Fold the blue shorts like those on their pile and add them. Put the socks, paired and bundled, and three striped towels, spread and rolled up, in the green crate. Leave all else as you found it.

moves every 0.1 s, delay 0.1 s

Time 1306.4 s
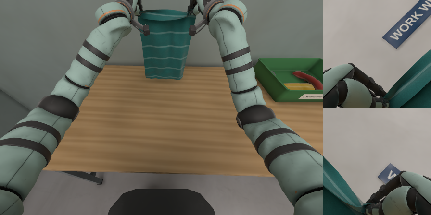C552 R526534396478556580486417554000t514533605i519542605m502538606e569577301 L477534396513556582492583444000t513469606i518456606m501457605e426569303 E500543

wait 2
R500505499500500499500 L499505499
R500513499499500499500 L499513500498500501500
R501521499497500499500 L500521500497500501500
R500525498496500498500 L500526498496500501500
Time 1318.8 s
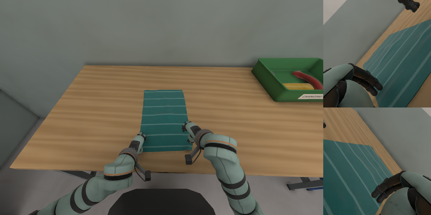C552 R525620309496599516474483595034t513516605i518562605m504563605e570626235 L477631304505595530485531406033t513482604i518437605m503437605e409621237 E500543

hold
Lt500503500
hold
R500496500e504499505 L500495500
R500493502500501500500e503499510 L500487502499500501500
R500489505500502500500e499498516 L500478505498500501500
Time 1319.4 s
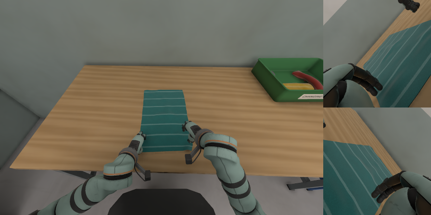C552 R526619309496599516474483595034t513516605i518562605m504563605e571626236 L477629304505595530485530406035t513485604i518437605m503437605e409621237 E500543

R500484508500503500500e497497523 L499470508497499501500t500499500
R500483512499504500500e496495528 L499468514496499501500
R499484518499504500500e496493532 L500471520496499501500
R499486523500504500500e500491534 L500476526496498501500
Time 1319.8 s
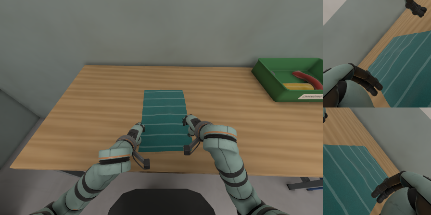C552 R525613314496599515479484596034t513516605i518562605m504563605e569625245 L477618309504597525485525404035t513484604i518437605m503437605e418623242 E500543

R499489525500505500500e499491531 L500481530497498500500e522496531
R499490526500505500500e499489529 L499485532498498500500e506489536
R499491526500504500500e500489526 L499488532498498501500e502487536
R499493526500503500500e498489523 L499489533498498501500e505487531
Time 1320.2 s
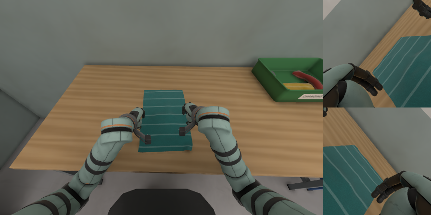C552 R525609326498599515486485598034t513516605i518562605m504563605e569620259 L477610322502598520488520403034t513484604i518437605m503437605e428621256 E500543

R499493527500503500500e497490522 L500490534499498500500e505487528
R499493527501504500500 L500492534499498500500
R499495528501504500500 L499494534498498500500
R499496529500503500500 L499495534498499500500
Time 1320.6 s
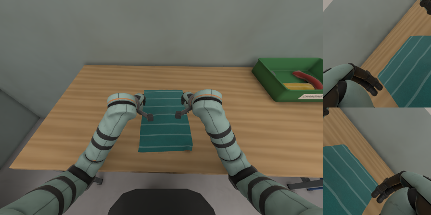C552 R524607338499599514491486599034t513516605i518562605m504563605e567616268 L476607338501599516491516402034t513484604i518437605m503437605e431616269 E500543

R500497530499503500500 L500496534498499500500
R501500531498503500500 L500500534498498500500
R501504532498502500500 L500504534498498500500
R501508532498501500500 L500507533497498501500e498481520
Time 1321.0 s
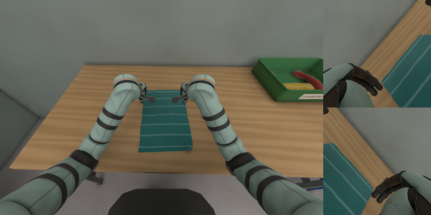C552 R524607350499599511495489599034t513516605i518562605m504563605e565610277 L477607351501599512492512401034t513484604i518437605m503437605e433609279 E500543

R500511532497501500500 L500511532497498500500
R500514531497501500500 L499514530497499500500
R501516530497502500500 L499516528498499500500
R501518529498502500500 L499518527498499500500
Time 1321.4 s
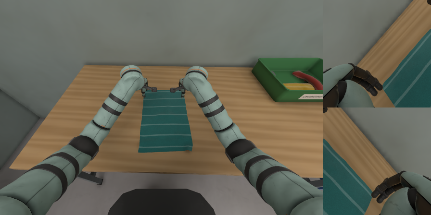C552 R525613366500600505497495600034t513516605i518562605m504563605e565603285 L477613367500600505495505400034t513484604i518437605m503437605e434601287 E500543

R501519527498501500500 L499519526498499500500
R501517523498501500500 L499517522498499500500
R500512517 L499513516499499500500
R500506510500500500500 L499508509
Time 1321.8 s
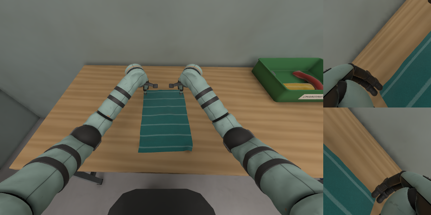C552 R525622378500600500500500600034t513516605i518562605m504563605e562596291 L477621378500600500497500400034t513484604i518437605m503437605e436594292 E500543

hold
R500499499
hold
hold
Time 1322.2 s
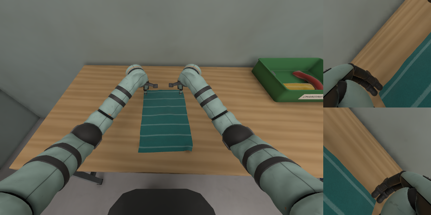C552 R525623380500600500500500600034t513516605i518562605m504563605e561594293 L477623379500600500497500400034t513484604i518437605m503437605e437593293 E500543

R501504500 L501504500500499500500
R502509502500499500500 L501508502500498500500
R502510503 L502509502500498500500
R501509502 L502509501500498500500
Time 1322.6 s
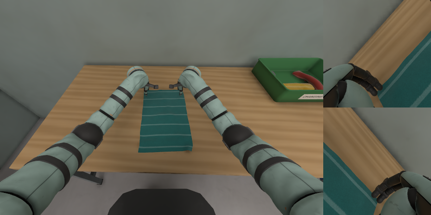C552 R525626381500600500499500600034t513516605i518562605m504563605e561594293 L477626380500600500499500400034t513484604i518437605m503437605e438593293 E500543

R501509502 L501510502500498500500
R502508502500499500500 L501509502500498500500
R501504501 L500504500
hold
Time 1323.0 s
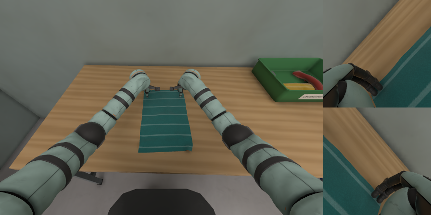C552 R526630382500600500498500600034t513516605i518562605m504563605e561594293 L478630381500600500501500400034t513484604i518437605m503437605e440592294 E500543

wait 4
R500498498
hold
hold
L500499499
R499501499 L500502499
R499504499 L500503498
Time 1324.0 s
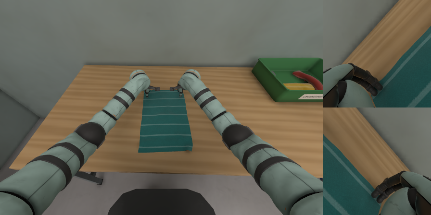C552 R526630382500600500498500600034t513516605i518562605m504563605e561594293 L478631382500600500502500400034t513484604i518437605m503437605e440593294 E500543

R500503499 L500503498
R500501499 L501502498
hold
R500499498 L500499499
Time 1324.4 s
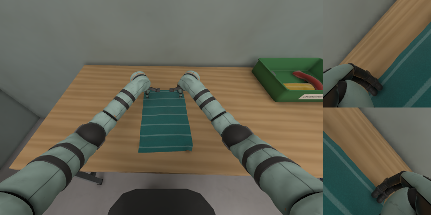C552 R526632382500600500498500600034t513516605i518562605m504563605e561594293 L478632381500600500502500400034t513484604i518437605m503437605e440593293 E500543

R500500498 L500500499
R500500499
R500500499 L499501498m501500500
hold
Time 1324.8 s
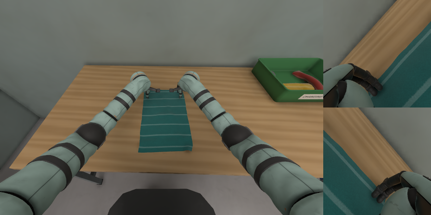C552 R526633382500600500498500600034t513516605i518562605m504563605e560594293 L478633382500600500502500400034t513484604i518437605m503437605e440593294 E500543

R500501499 L500501499
Rm499499500
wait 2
Rt500505500i500495500m500495500 Lt500496500i500505500m500505500
hold
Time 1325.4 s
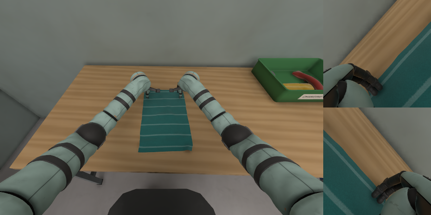C552 R526633383500600500498500600034t513516604i518562605m503562605e560594293 L478633382500600501502501400034t513484604i518437605m504437605e441593294 E500543

Ri500495500m500495500 Lt500496500i500505500
Rt500505500i500495500m500495500 L499502499t500496500i500506500m499505500
R500502499t500505500i500495500m500495500 Li500506500m499505500
Rt500505500i500495500m500495500 Lt500496500i500506500
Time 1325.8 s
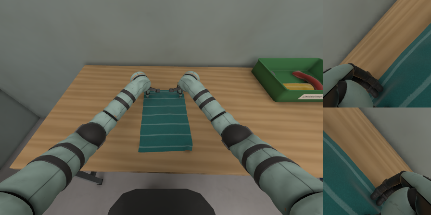C552 R526633383500600500498500600025t512519605i518557605m503557605e560594293 L478633382500600501502501400026t513480604i518441606m504443605e441593294 E500543

Rt500506500i500494500m500495500 Lt500496500i500506500m500505500
Ri500494500m500495500 Lt500496500i500506500m500505500
Rt501506500i500494500m500495500 L500502499t500496500i500507499m500505500
R501501499t501507500i500494500m500495500 Lt500496500i500507499m500505500
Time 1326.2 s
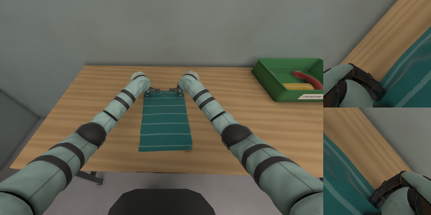C552 R525633383500600500498500600015t512524605i518551606m503551605e560594294 L478633382500600501502501400016t513476604i518447606m503449605e441593294 E500543

Ri500494500m500495500 Lt500496500i500506500m500505500
Rt500507500i500493500m500495500 Lt500495500i500505500m500505500
R500502500t500507500i500493499m500495500 Lt500495500i500505500m500505500
Rt500507499i500493498m500494500 L499501499t500495500i500506499m500505500
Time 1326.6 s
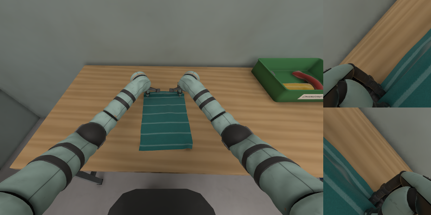C552 R526633383500600500498500600004t513529605i518545606m503545605e560594293 L478633382500600500502500400006t513473605i518454606m503454605e441593294 E500543

Rt500503499m500494500 Lt500494500i500506499m500505500
R501502499t501510497i499493497m501497498 L499502500t500494500m500505500
Rt502521493i498487495m501495496 Lt500494498m501502499
Rt503529488i497483492m501492495 Lt502482494i499510496m501506497
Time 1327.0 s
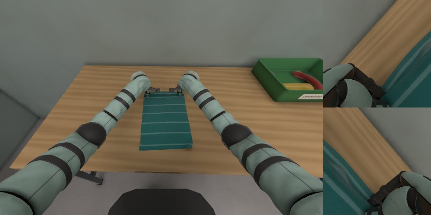C552 R526633383500600500498500600000t513529606i519542606m503542606e560594294 L478632382500600500501500400000t513471606i518458605m503459606e441593294 E500543

R500501499t503531487i495481491m501490495 L499502499t503473489i498516492m501509495
Ri494483492 Lt503471487i497518491m501510495
R500502500i496482491 Lt503471487
Rt504531486
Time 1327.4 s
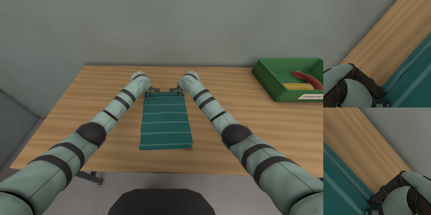C552 R526633383500600500498500600000t512530606i519541605m503543606e560594294 L478633382500600500502500400000t513470605i518458605m503461605e441593294 E500543

hold
R501502499
L500502499
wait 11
R501494499502500500500 L499494499503501500500
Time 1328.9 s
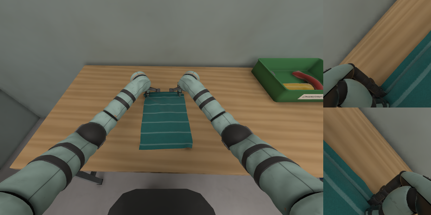C552 R526633383500600500498500600000t512531606i518542605m504543606e560594294 L478633382500600500501500400000t513469605i518458605m502461605e441593294 E500543

R501485499505500501500 L499485500505502500500
R501474498508500501500 L499474500508502500500
R501466497510500500500m500489494 L499466499511502500500
R501464497511500500500 L499464498512502500500
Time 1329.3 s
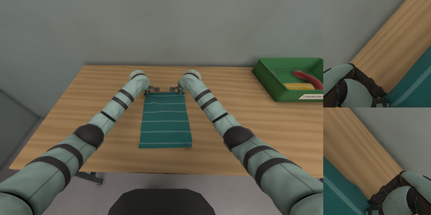C552 R526627382499600507498493600000t512531606i518541605m504543606e563596291 L478627382500600507499507400000t513469605i518458605m503462605e438594292 E500543

R501465498512500500500 L499465499512502500500
R501466499512500500500 L499466500512502499500
R501467499512499500500 L499466501512502499500
R500466499513499501500 L499466501513502499500
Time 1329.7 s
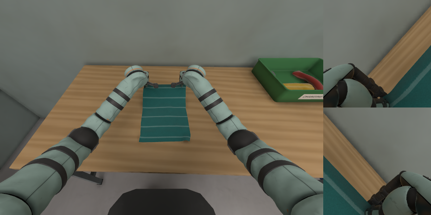C552 R526611383499597525498475597000t512531606i518541605m504543606e566597290 L478611383501597526496526403000t513469605i518458605m503462605e434596291 E500543

R500465499513499501500 L500465500513502500500e490496502
R501465500512499500500 L500465500512501500500
R501466501512500500500e507494504 L499466501512501499500
R500466501512500501500 L499466502512501499500
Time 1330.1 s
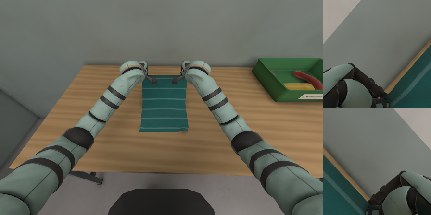C552 R526596383498590543496457590000t512531606i518541605m504543606e569597289 L478596384502590543494543410000t513469605i518458605m503462605e430595292 E500543

R500466501512499501500 L499466502511501499500
R501466502511499500500 L500466502511501499500
R501466503511500500500 L500466502512500499500
R501466503512500501500 L500465502512500499500
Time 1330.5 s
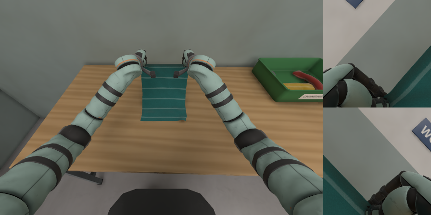C552 R526581385497582558496442581000t512531606i518541605m504543606e571595291 L478581386505581558493558419000t513469605i518458605m503462605e428593293 E500543

R500465503512499501500 L499466503511501499500e495489506
R500466504510499500500 L499466504510501499500e496487507
R500466504509500500500 L499466504509500499500e499487508
R501467505508500501500 L500466505508500500500
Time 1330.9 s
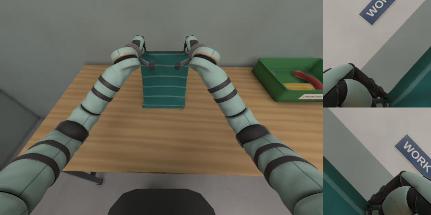C552 R526566388496571570496429571000t512531606i518541605m504543606e572591293 L478566388506571570494571430000t513469605i518458605m503462605e427589295 E500543

R501467506507500501500e501484510 L500467505507500500500
R501473505505500500500 L500473504506500499500
R501482502504500500500 L500482503504500499500
R500490500 L499490501502500500500
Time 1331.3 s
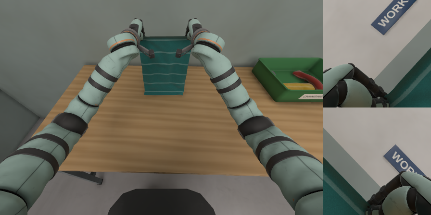C552 R526553390496564577497423564000t512530606i518541605m504543606e572585297 L478553391507563577495578437000t513469605i518458605m503462605e428583298 E500543

R500496499
hold
hold
hold
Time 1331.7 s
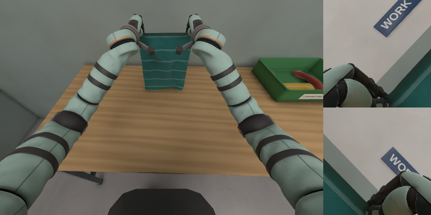C552 R526551391495562578497422562000t512530606i518541605m504543606e571584298 L478551391507562578495579438000t513469605i518458605m503462605e428582299 E500543

hold
hold
hold
hold
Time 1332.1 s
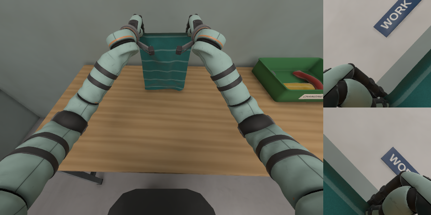C552 R526551391495562578497422562000t512530606i518541605m504543606e571584298 L478551391507562578495579438000t513469605i518458605m503462605e428582299 E500543

hold
hold
hold
hold
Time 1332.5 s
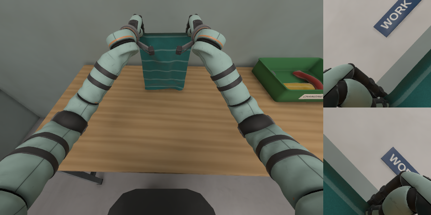C552 R526551391495562578497422562000t512531606i518541605m504543606e571584298 L478551391507562578495579438000t513469605i518458605m503462605e428582299 E500543

hold
B495500500
B484500499
L500496495 B469500497
B457500496
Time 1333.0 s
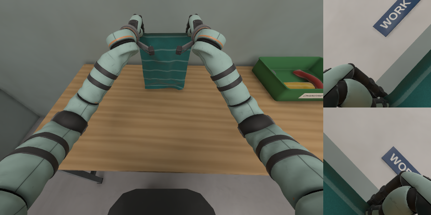C552 R526552390496563578497422563000t512531606i518541605m504543606e572584295 L478552391507562578495578438000t513469605i518458605m503462605e428582297 E500543

B448500496
B445500495
B447500495
B454499496
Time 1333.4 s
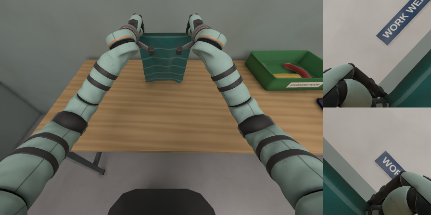C552 R526550390495562579497421562000t512531606i518541605m504543606e572584298 L478550391507561579495579439000t513469605i518458605m503462605e428582300 E500543

B465499497
B480500498
hold
hold
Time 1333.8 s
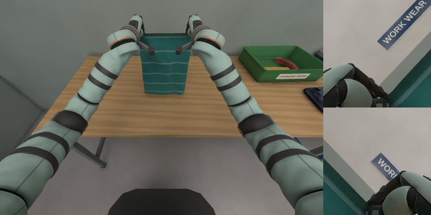C551 R526550392495562579497421562000t512531606i518541605m504543606e571584300 L478550392507561579495579439000t513469605i518458605m503462605e428582302 E500543

hold
hold
hold
hold
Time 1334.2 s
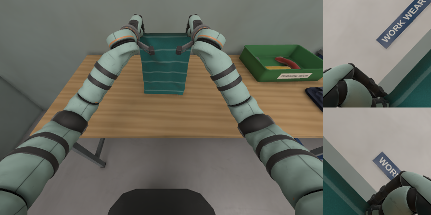C552 R526551391495562578497422562000t512531606i518541605m504543606e572584297 L478551391507562578495578438000t513469605i518458605m503462605e428582298 E500543

hold
hold
hold
hold
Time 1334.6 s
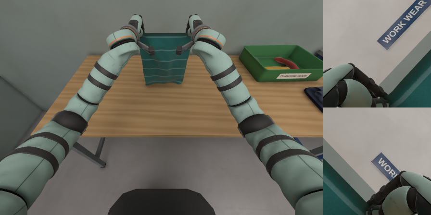C552 R526551391495562578497422562000t512531606i518541605m504543606e571584298 L478551391507562578495579438000t513469605i518458605m503462605e428582299 E500543

hold
hold
hold
hold
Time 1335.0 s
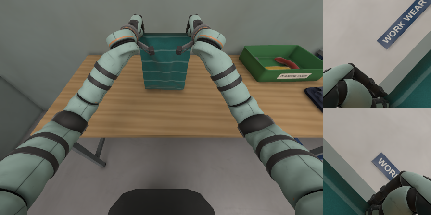C552 R526551391495562578497422562000t512531606i518541605m504543606e571584298 L478551391507562578495579439000t513469605i518458605m503462605e428582299 E500543

hold
hold
hold
hold
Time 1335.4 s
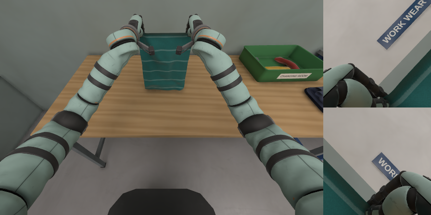C552 R526551391495562578497422562000t512531606i518541605m504543606e571584298 L478551391507562578495579438000t513469605i518458605m503462605e428582299 E500543

hold
hold
R498502493 L498502492499500500500
R496506486499499500500 L496506484499499500500
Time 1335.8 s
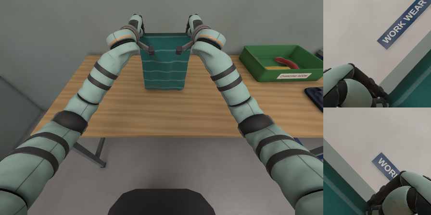C552 R526551391495562578497422562000t512531606i518541605m504543606e572584298 L478551391507562578495579438000t513469605i518458605m503462605e428582299 E500543

R494510479498498500500 L495510478498498500500
R494513474497499499500 L495513474497498500500
R496514473496499499500 L497515472496499500500
R498516473495499499500 L499517472495499501500
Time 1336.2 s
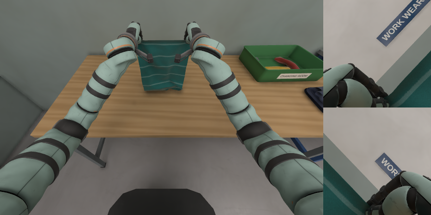C552 R524556383495564576496423564000t512531606i518541605m504543606e572590294 L476556383505564577496577436000t513469605i518458605m503462605e427589295 E500543

R500517473494499500500 L500518472494500501500e498516488
R500517473493500500500e502515488 L500517472493500501500e499515488
R500518473493500499500 L500518473493500500500e502515488
R500518473493500499500 L501518474493500500500
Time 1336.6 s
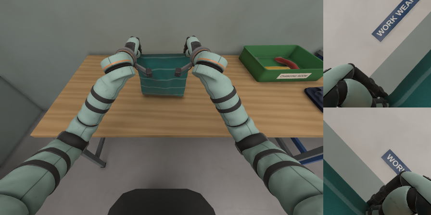C552 R524564371494570571495429570000t512531606i518541605m504543606e572597289 L475564370504570571496571430000t513469605i518458605m503462605e426597289 E500543

R501519474493500499500 L501519475493500501500
R500519475493500499500 L501519475493500501500
R500520475492501499500 L501520475492500501500
R500520476491501500500 L500521476490499501500
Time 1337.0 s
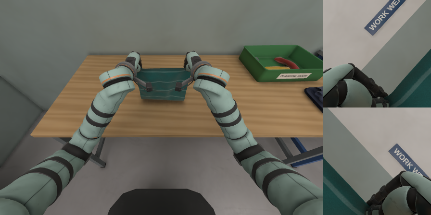C552 R524573360495577563494436577000t512531606i518541605m504543606e571605282 L476573359504577564495564423000t513469605i518458605m503462605e428604283 E500543

R500520477490500499500 L500521477489499500500
R500521478489500499500e493511488 L501522478489500500500e506511487
R500523478489501499500e493510487 L500522478489500501500e497506491
R500523479489501499500e497508489 L500522479489499501500e498506491
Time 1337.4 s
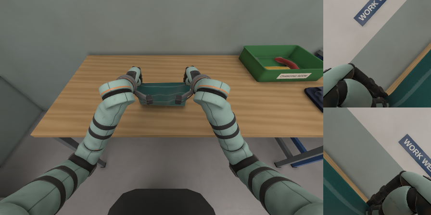C552 R524583349496586551494448585000t512531606i518541605m504543606e568611276 L476583349503586551495551414000t513469605i518458605m503462605e431611276 E500543

R500522479489500499500e502506491 L500523479489499501500e501508489
R500523479489500499500e499508489 L501523479489500501500e498506490
R501523479489501499500e497508487 L501522479489500500500e500507489
R500522479488501499500e501506490 L500522479489499500500e501507489
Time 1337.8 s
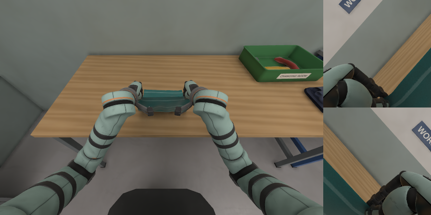C552 R524594340497593537494463593000t512531606i518541605m504543606e567615270 L476594339502593537495537407000t513469605i518458605m503462605e430614272 E500543

R500522478488500499500e502505491 L500522478488499501500e500506490
R500522478488500499500e502505491 L500522478487499501500e500505491
R500522478487501499500e500505491 L500522478487499501500e501506490
R500522478486501499500e500504492 L500522478487500501500e501506489
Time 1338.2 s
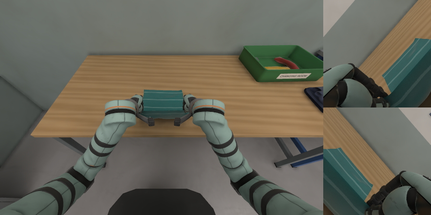C552 R524605330499598520494480598000t512531606i518542605m504543606e568617265 L476605330501598520497520402000t513469605i518458605m503462605e430617267 E500543

R500521478486501500500e498505491 L501521478487500500500e500504491
R500521479486501500500e498504491 L501521479486499500500e499503493
R500520481485500499500e495504494 L500519481484499501500e504503494
R500517483484500499500e490503496 L500517483484500501500e510504494
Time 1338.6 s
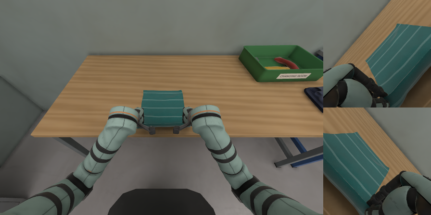C552 R524616320499600500496500600000t512531606i518542605m504543606e568620261 L476616320500600500497500400000t513469605i518458605m503462605e430619262 E500543

R500512488487500499500e489503497 L500512488487500500500e511504495
R500506493491500499500e490502499 L500507493491500500500e510502497
R500502496495500500500e494500500 L500502496e506501499
Re498500500 L500499498e502500501
